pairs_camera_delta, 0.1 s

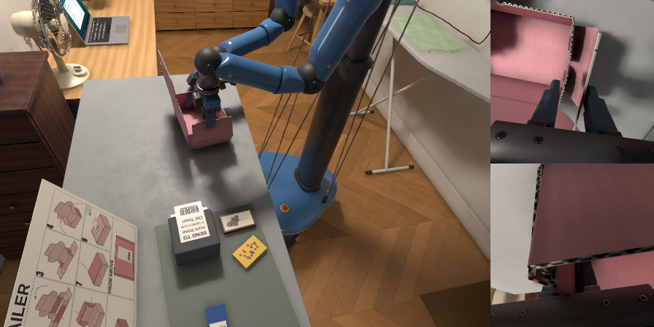R -234 -247 1243, -59 67 45, 38 72 -58, 13. L -121 -144 1024, -9 60 80, 38 76 -53, 35. Base. Camera 833, 7 -65 -76

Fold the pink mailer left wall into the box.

R: position x=-1 y=+1 z=+2 rotation rx=-0.3 ry=-0.7 rz=+0.6 grip=-8 | L: position x=+10 y=+19 z=-15 rotation rx=+1.3 ry=-0.7 rz=+0.6 grip=+22 | base forward=+0 left=+0 turn_left=+0.0
